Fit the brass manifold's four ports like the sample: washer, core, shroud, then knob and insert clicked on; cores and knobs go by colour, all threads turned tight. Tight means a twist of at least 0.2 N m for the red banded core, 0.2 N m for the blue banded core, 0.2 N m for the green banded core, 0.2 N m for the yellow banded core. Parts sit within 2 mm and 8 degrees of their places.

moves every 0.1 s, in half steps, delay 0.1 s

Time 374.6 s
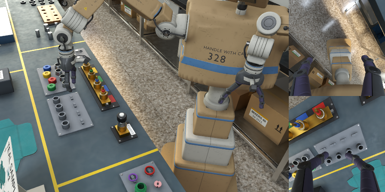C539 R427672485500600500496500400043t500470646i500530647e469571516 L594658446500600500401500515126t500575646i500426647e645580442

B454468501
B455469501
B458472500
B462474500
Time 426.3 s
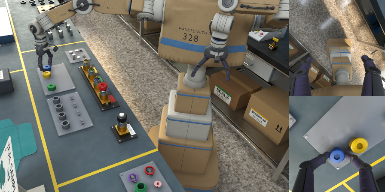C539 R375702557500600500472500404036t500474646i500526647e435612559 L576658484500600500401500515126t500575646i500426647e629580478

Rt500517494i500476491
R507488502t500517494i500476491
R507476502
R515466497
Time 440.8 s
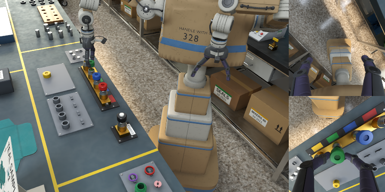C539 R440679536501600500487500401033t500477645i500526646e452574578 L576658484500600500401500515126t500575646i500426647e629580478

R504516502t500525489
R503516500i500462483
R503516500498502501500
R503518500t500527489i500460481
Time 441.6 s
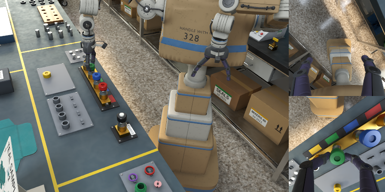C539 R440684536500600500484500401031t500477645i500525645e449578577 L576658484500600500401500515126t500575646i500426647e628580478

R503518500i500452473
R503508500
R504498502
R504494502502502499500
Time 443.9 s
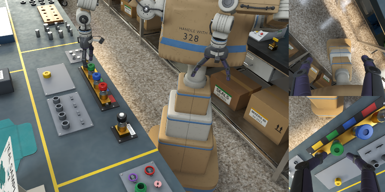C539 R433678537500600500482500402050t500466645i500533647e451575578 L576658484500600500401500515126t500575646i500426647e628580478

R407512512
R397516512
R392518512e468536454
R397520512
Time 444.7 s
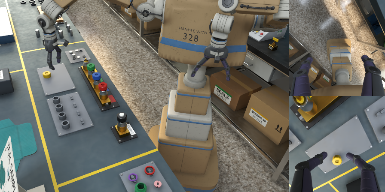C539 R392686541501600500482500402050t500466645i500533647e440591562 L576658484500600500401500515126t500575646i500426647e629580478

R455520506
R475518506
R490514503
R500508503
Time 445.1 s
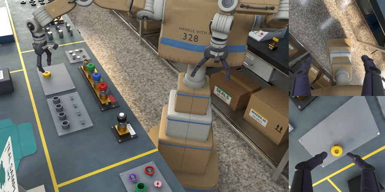C539 R380692542501600500482500402050t500466645i500533647e437602553 L576658484500600500401500515126t500575646i500426647e629580478

R504502502
hold
hold
hold
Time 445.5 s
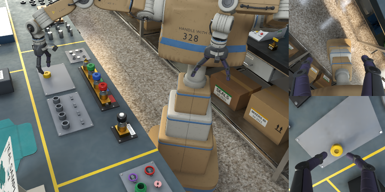C539 R379693542500600500482500402050t500466645i500533647e437604553 L576658484500600500401500515126t500575646i500426647e629580478

hold
hold
R508494504
hold
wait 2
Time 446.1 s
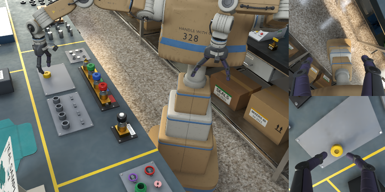C539 R379693543500600500481500402050t500466645i500533647e437603553 L576658484500600500401500515126t500575646i500426647e629580478

R506510501
R506524501
R505530504
R505528504
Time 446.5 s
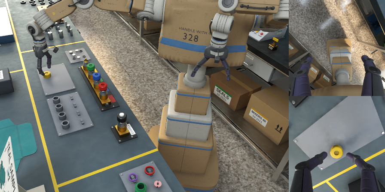C539 R380696542500600500481500402050t500466645i500533647e437605553 L576658484500600500401500515126t500575646i500426647e629580478

R504518502500500500500
R504508502
hold
hold
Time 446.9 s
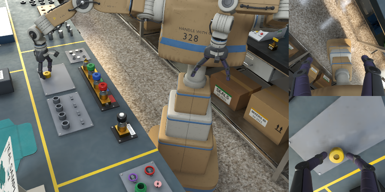C539 R379702542500600500482500402050t500466645i500533647e436609552 L576658484500600500401500515126t500575646i500426647e629580478

hold
Rt500504501i500495500
hold
Rt500504501i500494500
Rt500505500i500494500
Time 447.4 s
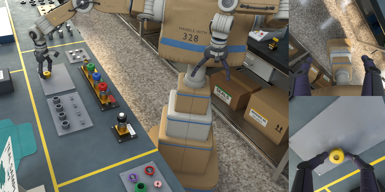C539 R379702542500600500482500402043t500470646i500529647e436609552 L576658484500600500401500515126t500575646i500426647e629580478

Rt500506500i500494500
Rt500506500i500494500
Rt500503499i500495499
Rt500509497i500485495
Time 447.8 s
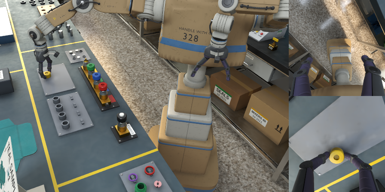C539 R379702542500600500482500402036t500474647i500526647e436609552 L576658484500600500401500515126t500575646i500426647e629580478

Rt500515494i500476491
Rt500517494i500475490
Rt500517494i500475490
R504484502
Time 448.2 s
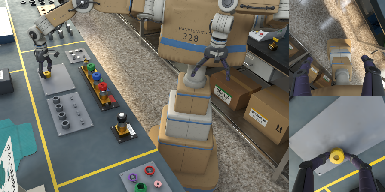C539 R379702542500600500482500402033t500475646i500524646e436609552 L576658484500600500401500515126t500575646i500426647e629580478

R507470502
R523462508
R540458513
R552458516e510444544
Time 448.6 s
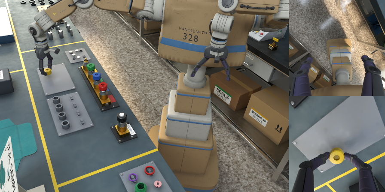C539 R383695543500600500482500402033t500475646i500524646e437602557 L576658484500600500401500515126t500575646i500426647e629580478

R560462520e517438547
R565460524499500498500
R580454528
R604448533
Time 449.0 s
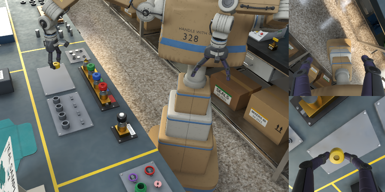C539 R395688547500600499482499402033t500475646i500524646e440591567 L576658484500600500401500515126t500575646i500426647e629580478

R613448536
R612452534
R599462529
R582472524
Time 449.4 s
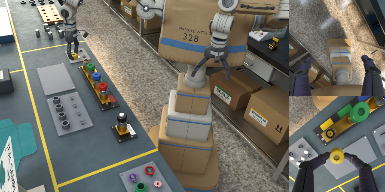C539 R421678554499600499482499402033t500475646i500524646e455574586 L576658484500600500401500515126t500575646i500426647e629580478

R560484518
R540494510
R521502505
R507506502
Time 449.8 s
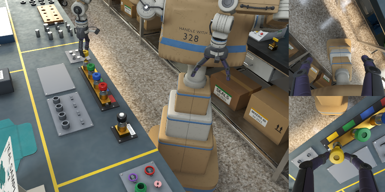C539 R430676557500600499482499402033t500475646i500524646e460571590 L576658484500600500401500515126t500575646i500426647e628580478

R504504502
hold
hold
hold
hold
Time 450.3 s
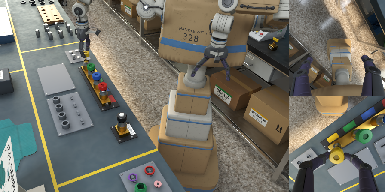C539 R430677557500600499482499402033t500475646i500524646e460571590 L576658484500600500401500515126t500575646i500426647e629580478

hold
R498498501
hold
hold
hold
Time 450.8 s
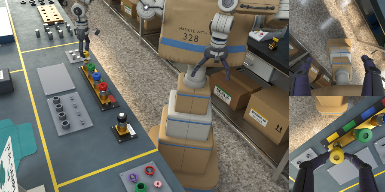C539 R429678557500600499482499402033t500475646i500524646e459572590 L576658484500600500401500515126t500575646i500426647e629580478

R506506498t500521492i500469487
R508514497501502502500t500531485i500456475
R506516498t500536482i500450469
R503516500
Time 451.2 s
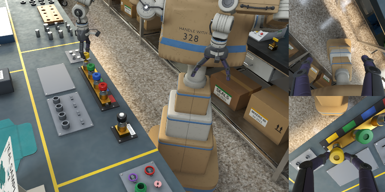C539 R430680556500600500482500402032t500475645i500524646e458573589 L576658484500600500401500515126t500575646i500426647e629580478

R501516502i500450468
R502516503500502500500
R504516502
R504518502500502500500
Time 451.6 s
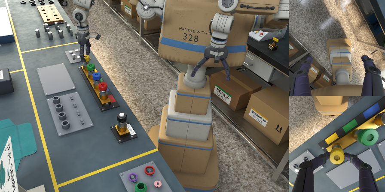C539 R430684556500600500481500402031t500476645i500524646e456575589 L576658484500600500401500515126t500575646i500426647e629580478

R502522503
R504522502500502497500t500535482i500451470
hold
R504518502
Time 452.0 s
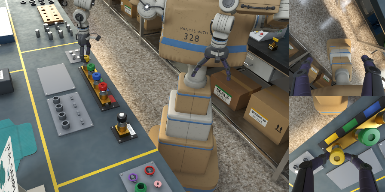C539 R430684556500600500479500402031t500476645i500524645e455576588 L576658484500600500401500515126t500575646i500426647e628580478

R504508502
R504498502500502500500
R504496502
R504492502500502500500
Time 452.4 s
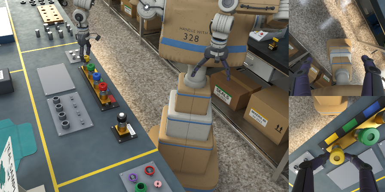C539 R430684556500600500479500402031t500476645i500524645e456575588 L576658484500600500401500515126t500575646i500426647e628580478

hold
hold
Rt500527488i500460480
Rt500510497i500485496
Rt500499500i500501500
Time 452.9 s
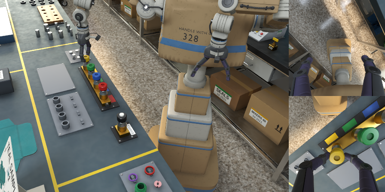C539 R430684556500600500478500402032t500476645i500524646e456575589 L576658484500600500401500515126t500575646i500426647e629580478

Rt500497500i500503500
Rt500496500i500503500
hold
Ri500501500
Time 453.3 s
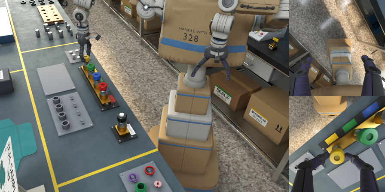C539 R430683556500600500478500403041t500471645i500528646e456575589 L576658484500600500401500515126t500575646i500426647e629580478

R501498502
Rt500499500i500502500
Rt500498500
Rt500498501
hold
Ri500501501
R503488500
R503480500
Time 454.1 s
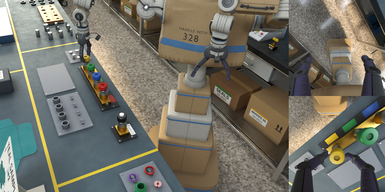C539 R430683556500600500478500403045t500469646i500531647e456574589 L576658484500600500401500515126t500575646i500426647e629580478

R502472503
R502468503
R503474500
R501482502
